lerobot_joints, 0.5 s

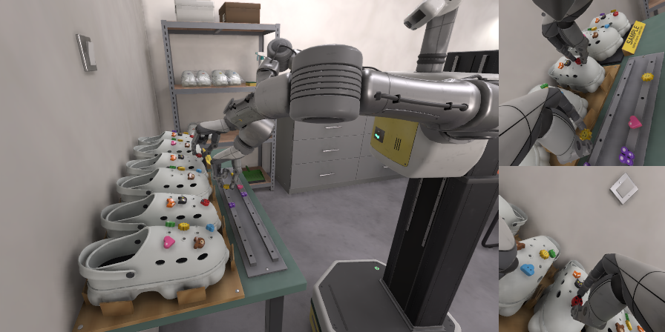R joints 105 51 -125 111 14 -54 119, 743 -122 126, 43 -7 -90, 89 18 41, 9, tips 16 33 134, 17 66 136, 7 48 68, -11 47 60. L joints 94 41 -92 96 -119 54 -113, 640 3 59, 3 4 -100, -93 36 -2, 8, tips 16 -32 134, 17 -66 135, 7 -47 76, -11 -44 68. Torso joints 613. Camera 586 732 430, -3 -92 -39, -100 3 -1
{"right_j1.pos": 104.7, "right_j2.pos": 50.5, "right_j3.pos": -125.2, "right_j4.pos": 110.8, "right_j5.pos": 14.2, "right_j6.pos": -53.7, "right_j7.pos": 119.0, "right_grip.pos": 8, "right_thumb_x.pos": 15.6, "right_thumb_y.pos": 32.6, "right_thumb_z.pos": 134.2, "right_index_x.pos": 17.2, "right_index_y.pos": 66.4, "right_index_z.pos": 135.8, "right_middle_x.pos": 7.3, "right_middle_y.pos": 48.4, "right_middle_z.pos": 67.6, "right_ring_x.pos": -10.9, "right_ring_y.pos": 47.0, "right_ring_z.pos": 60.2, "left_j1.pos": 94.1, "left_j2.pos": 41.1, "left_j3.pos": -91.9, "left_j4.pos": 95.9, "left_j5.pos": -118.5, "left_j6.pos": 54.5, "left_j7.pos": -113.4, "left_grip.pos": 8, "left_thumb_x.pos": 15.5, "left_thumb_y.pos": -32.1, "left_thumb_z.pos": 134.2, "left_index_x.pos": 17.1, "left_index_y.pos": -66.1, "left_index_z.pos": 135.2, "left_middle_x.pos": 6.8, "left_middle_y.pos": -46.9, "left_middle_z.pos": 76.4, "left_ring_x.pos": -10.8, "left_ring_y.pos": -43.7, "left_ring_z.pos": 67.9, "t1.pos": 612.9}

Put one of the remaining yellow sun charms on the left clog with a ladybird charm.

{"right_j1.pos": 104.6, "right_j2.pos": 50.5, "right_j3.pos": -125.2, "right_j4.pos": 110.7, "right_j5.pos": 14.2, "right_j6.pos": -53.7, "right_j7.pos": 119.0, "right_grip.pos": 0, "right_thumb_x.pos": 16.6, "right_thumb_y.pos": 44.4, "right_thumb_z.pos": 131.2, "right_index_x.pos": 18.2, "right_index_y.pos": 54.6, "right_index_z.pos": 132.3, "right_middle_x.pos": 7.2, "right_middle_y.pos": 47.9, "right_middle_z.pos": 68.4, "right_ring_x.pos": -10.9, "right_ring_y.pos": 47.1, "right_ring_z.pos": 60.2, "left_j1.pos": 103.2, "left_j2.pos": 43.5, "left_j3.pos": -96.7, "left_j4.pos": 93.9, "left_j5.pos": -116.7, "left_j6.pos": 63.6, "left_j7.pos": -121.9, "left_grip.pos": 0, "left_thumb_x.pos": 16.6, "left_thumb_y.pos": -44.6, "left_thumb_z.pos": 131.3, "left_index_x.pos": 18.7, "left_index_y.pos": -54.5, "left_index_z.pos": 132.5, "left_middle_x.pos": 6.9, "left_middle_y.pos": -47.1, "left_middle_z.pos": 71.4, "left_ring_x.pos": -10.8, "left_ring_y.pos": -44.7, "left_ring_z.pos": 62.9, "t1.pos": 613.1}
